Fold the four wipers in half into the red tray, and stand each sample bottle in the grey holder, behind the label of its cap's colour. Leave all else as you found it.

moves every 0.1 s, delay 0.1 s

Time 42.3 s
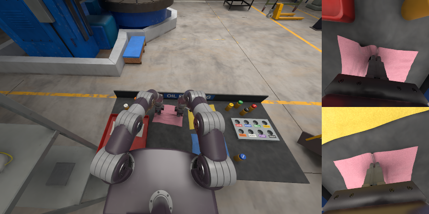C554 R544719377500600500486500401003e547607336 L498719384501600500514500599003e483611338

hold
R500502499500500499500 L498502498
hold
hold
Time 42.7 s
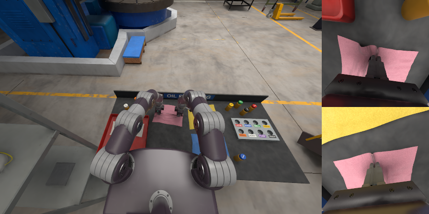C554 R544719377500600499486499401003e546607336 L497719384501600500514500599003e482611338

L499503498
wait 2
R501497499 L498498497
R501490498 L498491497500501501500
R501482498 L498483498
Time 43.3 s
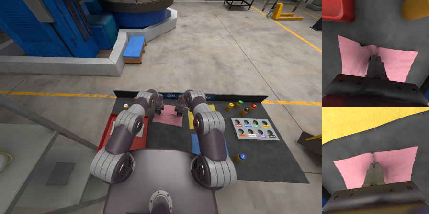C554 R544718377500600499486499401003e546605334 L497717383500600500514500599003e482609337

R501476497501500500500 L499477496
R501473496 L499475495
R501472495 L498474495
R500473495 L497474495
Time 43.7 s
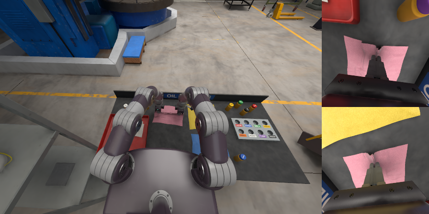C554 R544709376500600501486501401003e547594333 L497709382500600501514499599003e482599336

R500473495 L497474494
R500473493 L497474492499499501500
R499473491499499500500 L497473490
R499474490 L496474488500499501500
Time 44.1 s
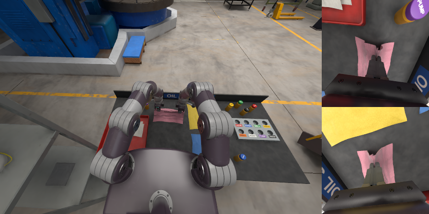C554 R544696373499600500487500401003e547584329 L497696379500600500513500599003e482588334

R498474490500498499500 L495474487
R498475489500498499500 L495475486499499500500
R497475488 L495476485499498500500
R497476487499498500500 L495477486
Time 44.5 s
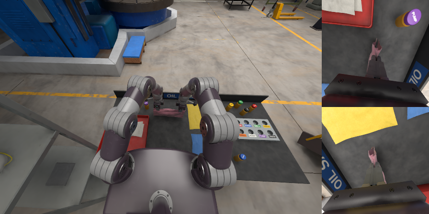C554 R543686369500600501488501401003e546574325 L496686374500600500511500599003e480577329

R497477487 L494477485500498501500
R496478487499498500500 L493478484
R495479486500498499500 L492479482499498501500
R494481486500497499500 L492481482499498501500
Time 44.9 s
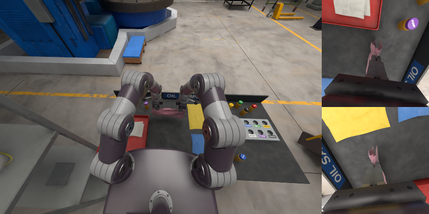C554 R541677364499600501491500400003e545566319 L493677368500600501509499600003e479567324

R494483487 L492483483499498501500
R495486489499498500500 L492487485499498501500
R497489491 L493490488
R499494494 L496494492
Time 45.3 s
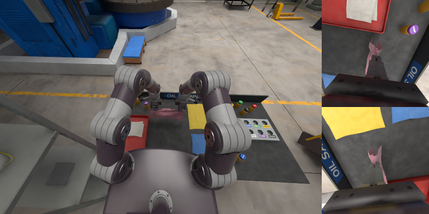C554 R538671361499600500494500400003e544561315 L491671363500600500506500600003e477561319

R500498497500499499500
hold
hold
hold
